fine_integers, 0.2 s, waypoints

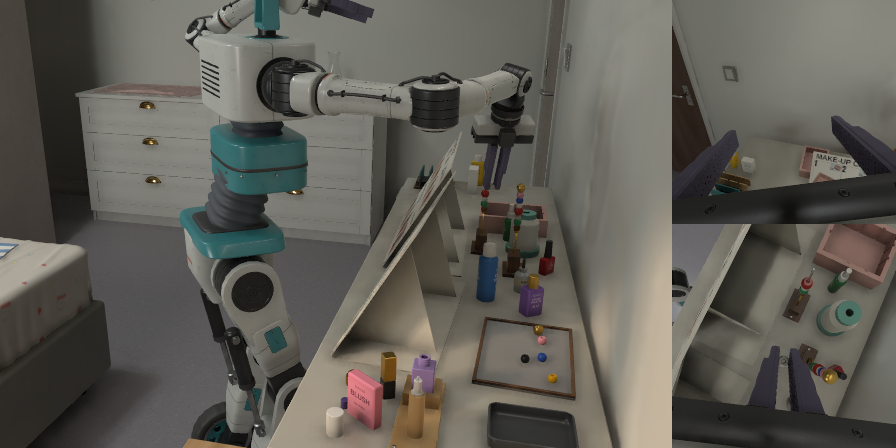R 516 -292 217, 10 29 -95, 94 -34 -1, 13. L 444 255 571, 89 -35 -29, -32 -94 14, 128. Base. Camera -429 -1552 640, 38 87 -33, 92 -40 1
51579,-29248,21747,-24016,-16812,-3778,1328,44378,25468,57054,22864,-2584,16470,12800,0,0,0

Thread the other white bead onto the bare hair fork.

54119,-24677,22647,-23309,-17746,-3731,0,44407,25486,57027,22858,-2590,16463,12800,-23,-6,3
